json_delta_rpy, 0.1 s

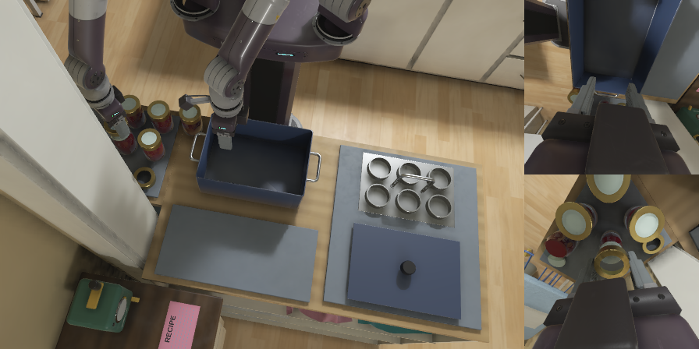R 402 -328 136, -1 0 -100, 57 82 0, 58. L 401 -30 195, 0 0 -100, 100 0 0, 57. Base. Camera 869 96 1080, -39 -3 -92, -18 98 4

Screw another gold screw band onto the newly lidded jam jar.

{"right": {"position": {"x": -1.0, "y": -0.1, "z": -6.0}, "grip": 0.53}}
